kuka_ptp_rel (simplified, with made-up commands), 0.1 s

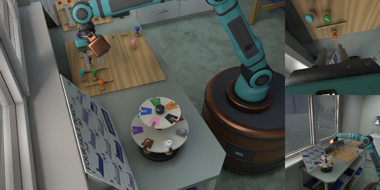R joints 9 27 72 19 84 -102, 908 -66 143, 0 33 -94, -100 0 0, 37. Camera 1050 970 956, -23 -67 -70, -94 35 -2

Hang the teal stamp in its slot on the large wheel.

PTP_REL {A1 0.91, A2 1.89, A3 -2.38, A4 -0.16, A5 1.10, A6 -1.76}
